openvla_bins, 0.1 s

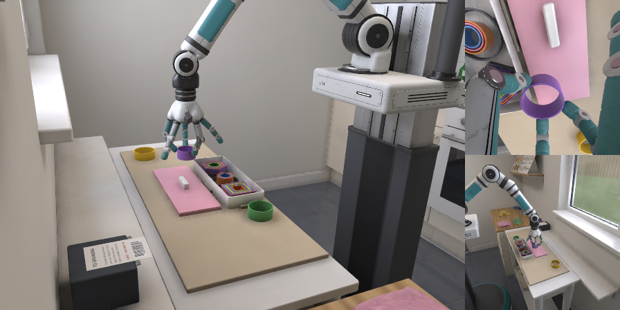R -139 -20 1197, -3 94 34, -72 -26 65, 54, tips 0 -36 147, 107 -35 134, 21 28 147, -20 27 147, -108 -35 133. Base. Camera 496, 2 -94 -34

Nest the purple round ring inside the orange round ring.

144 131 121 127 136 131 81 128 128 128 128 128 128 128 128 128 128 128 128 130 128 130 128 128 128
